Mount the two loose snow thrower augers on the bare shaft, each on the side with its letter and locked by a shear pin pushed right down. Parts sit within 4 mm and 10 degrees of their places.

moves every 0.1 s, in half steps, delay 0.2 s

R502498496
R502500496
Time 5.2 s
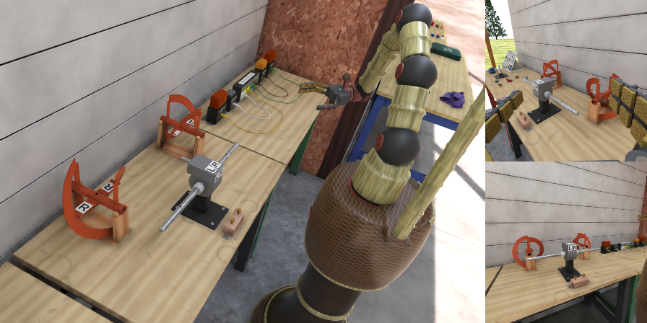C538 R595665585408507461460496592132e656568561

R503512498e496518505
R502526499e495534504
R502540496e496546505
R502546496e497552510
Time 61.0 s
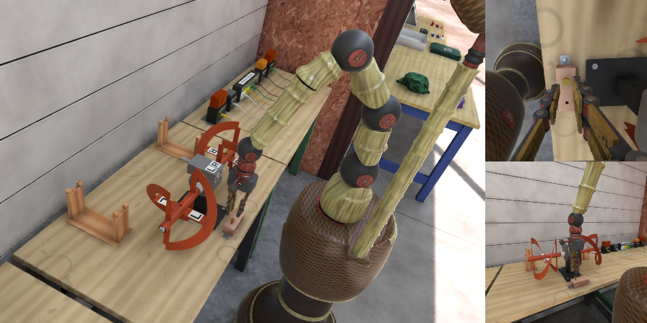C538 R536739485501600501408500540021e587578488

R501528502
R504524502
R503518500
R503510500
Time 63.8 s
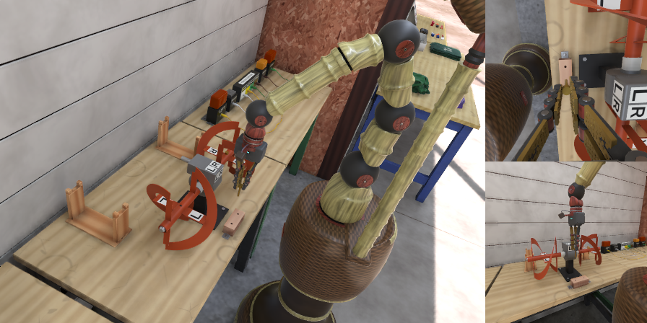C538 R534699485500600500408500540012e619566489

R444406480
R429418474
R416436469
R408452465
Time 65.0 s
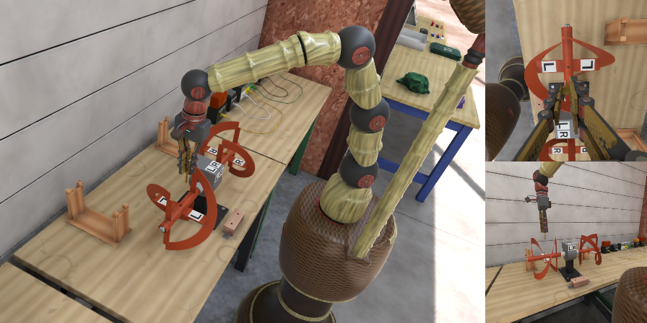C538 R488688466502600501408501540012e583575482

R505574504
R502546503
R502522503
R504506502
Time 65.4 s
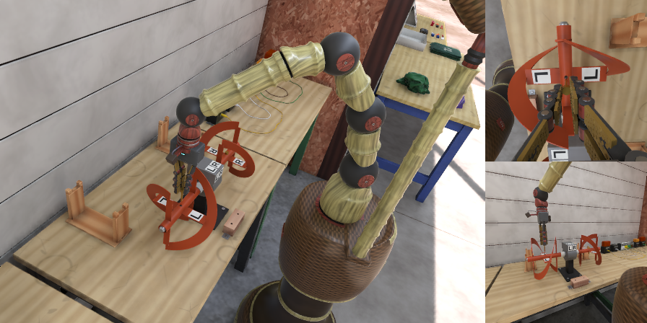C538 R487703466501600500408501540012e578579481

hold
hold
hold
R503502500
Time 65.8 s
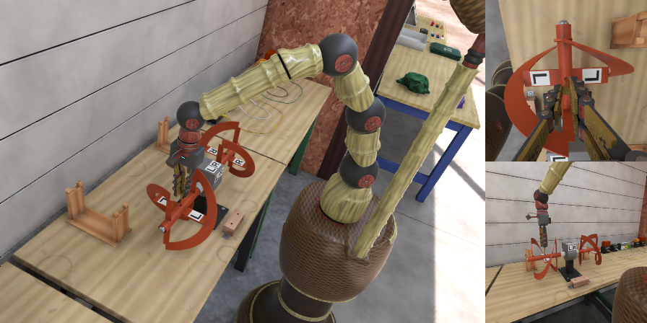C538 R487705466501600500408500540012e577579481

R503508500
R503512500
R503512500
R504514502
R504518502
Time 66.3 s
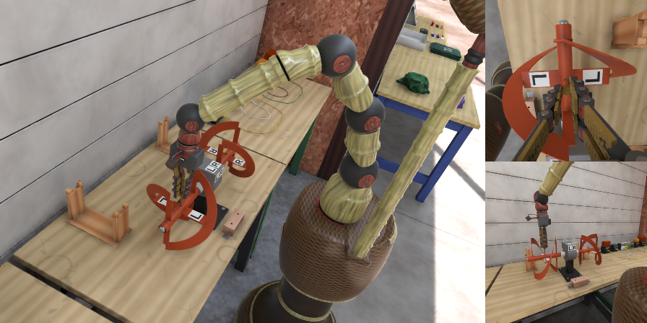C538 R487707466501600500408501540012e575580481

R504526502
R503530500
R503532500
R504532502
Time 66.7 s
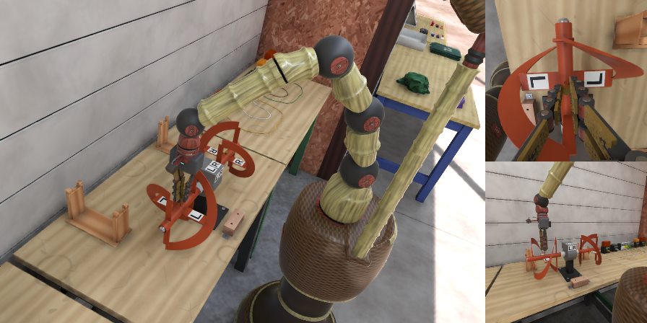C538 R488712466501600500408500540012e573582480

R504526502
R504518502
R504510502
hold
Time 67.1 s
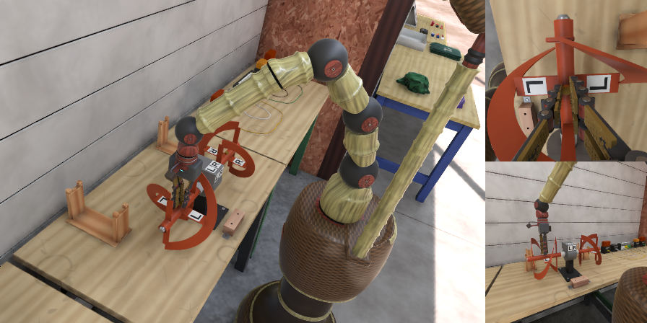C538 R488718466501600501408500540012e571584480

hold
R504502502
R501500502500500500510
R501498502500500500509
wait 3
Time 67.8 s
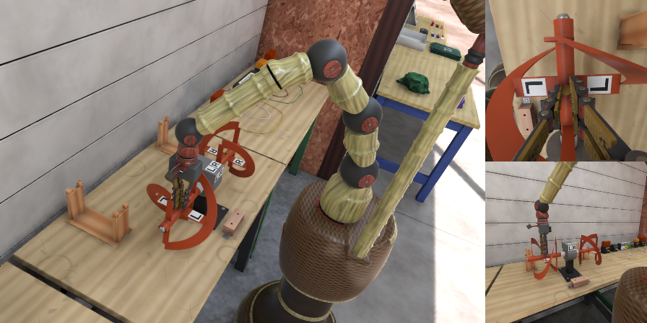C538 R488718466501600500408501540012e571584480

hold
R504496502
hold
hold
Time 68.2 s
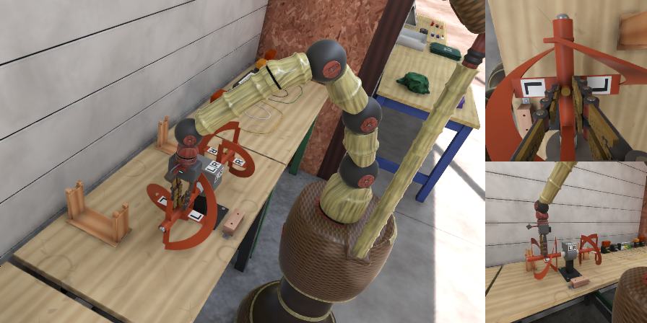C538 R487718466501600500408500540021e570584480

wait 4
R504494502
hold
R503496500
hold
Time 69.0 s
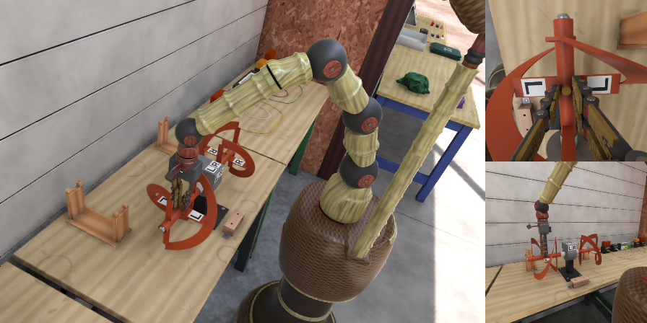C538 R488718466501600500408500540021e571584480

R503494500500500500519
R504478502
R502456503
R501428502
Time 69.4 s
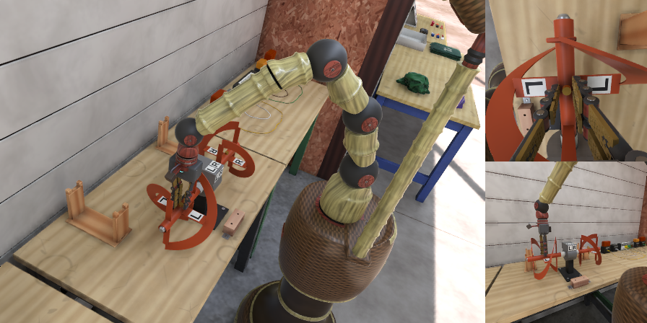C538 R488717466501600501408501540021e572583480

R504408502
R503396500
R501392502
R501396502
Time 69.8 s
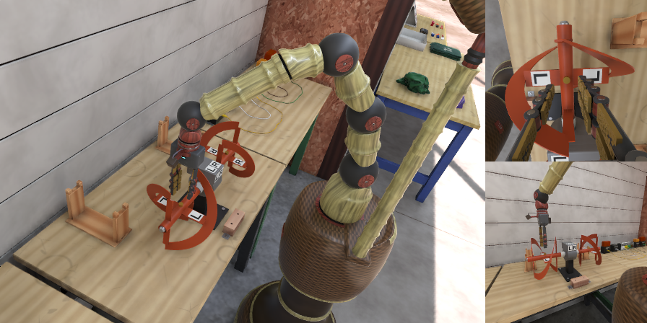C538 R488699466500600500408500540040e580578481

R504408502
R503430500
R501454502
R501476502
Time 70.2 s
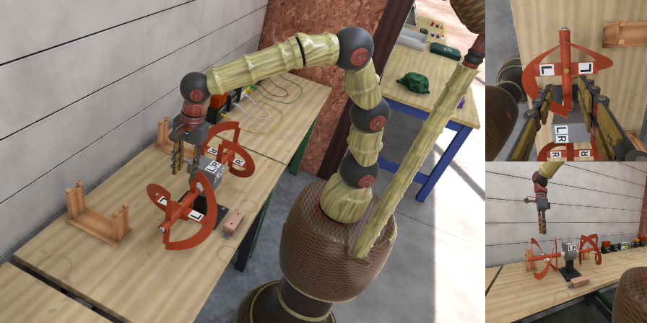C538 R488681466500600500408500540040e585574482

hold
hold
hold
hold
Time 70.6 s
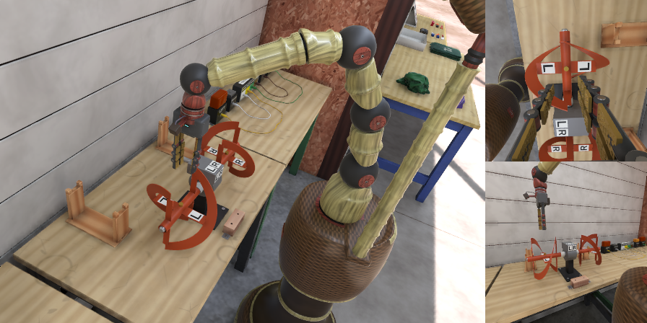C538 R487677466501600500408500540040e587573482

hold
hold
hold
hold
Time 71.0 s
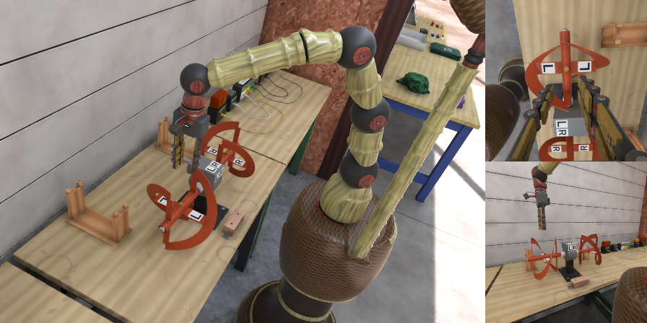C538 R487677466501600500408500540040e587573482

hold
hold
hold
hold
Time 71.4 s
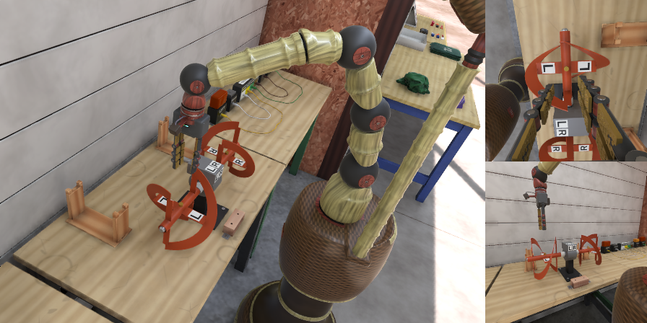C538 R487677466501600500408500540040e587573482

done
